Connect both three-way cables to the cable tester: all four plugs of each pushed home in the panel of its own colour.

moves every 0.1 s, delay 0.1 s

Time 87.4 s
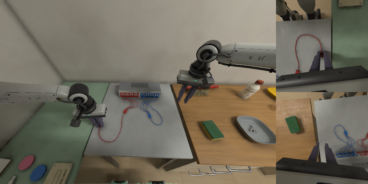C546 R561601334500600500404500527025e614522282 L447630313500600500400500493015e384534284 E501546

L529484526
L536485532500502500500e535493528
L540487535500503500500e540493528
L542489537500503499500
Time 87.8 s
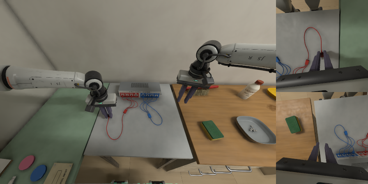C546 R561601334500600500404500527025e614522282 L460624325500600500400500496015e394532293 E501546

L543492536501504499500
L544494535501504500500
L545496535501503500500
L542499534501502500500
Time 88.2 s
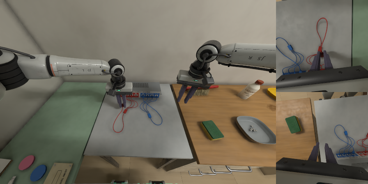C546 R561601334500600500404500527025e614522282 L480620341500600499400500501015e415532304 E501546

L537504532
L529509528
L520513523
L510513518
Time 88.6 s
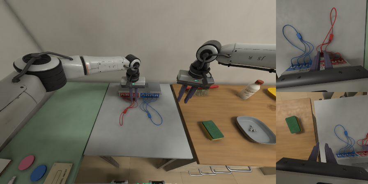C546 R561601334500600500404500527025e614522282 L495623354500600499400500503015e437537308 E501546

L503510513
L500505508
hold
hold
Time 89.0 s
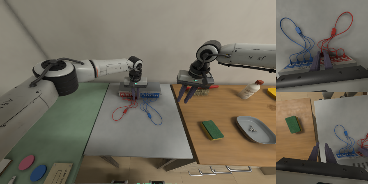C546 R561601334500600500404500527025e614522282 L497626359500600500400500503015e444541308 E501546

hold
L499500500
hold
L500500502
L500500504
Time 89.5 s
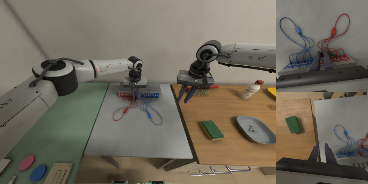C546 R561601334500600500404500527025e614522282 L496626359500600500400500503015e444541308 E501546

L500500504
L500500505
L500500506501501500500
L500499508502501500500
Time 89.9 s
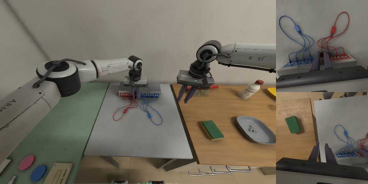C546 R561601334500600500404500527025e614522282 L496626360500600500400500503015e446542308 E501546

L499498512503500500500
L498498516504499500500
L498498518505499500500
L498497519
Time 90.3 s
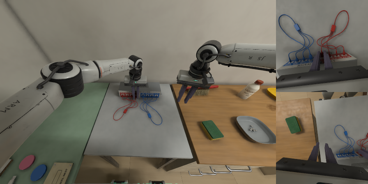C546 R561601334500600500404500527025e614522283 L497626363500600500400500503015e448543308 E501546

L498497516
L498498515
L498498510504500499500
L499499504502500499500
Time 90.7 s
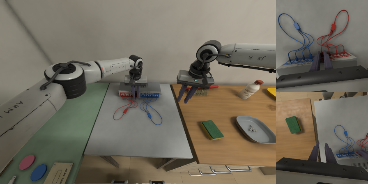C545 R561601334500600500404500527025e614522283 L497626363500600500400500503015e450544308 E501546

L499499501501500500500
L500500499
L500500499500500500500
hold
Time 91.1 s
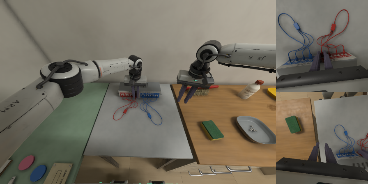C546 R561601334500600500404500527025e614522282 L497626363500600501400500503015e448543307 E501546

hold
L500500499500500500511
hold
hold
hold
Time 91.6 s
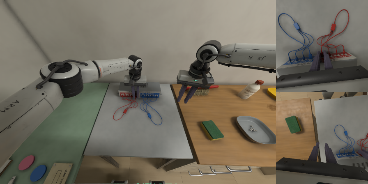C546 R561601334500600500404500527025e614522282 L497626363500600500400500503018e448543307 E501546

L500499500
L500495500
L499490499
L496487491
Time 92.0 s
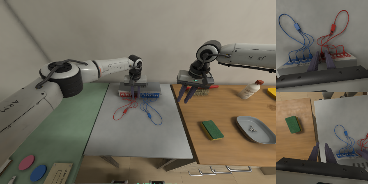C546 R561601334500600500404500527025e614522282 L497625362500600500400500503026e447542307 E501546

L490486481
L476486474500498500500
L462485470499495500500e446479495
L453483472499493500500e443477489
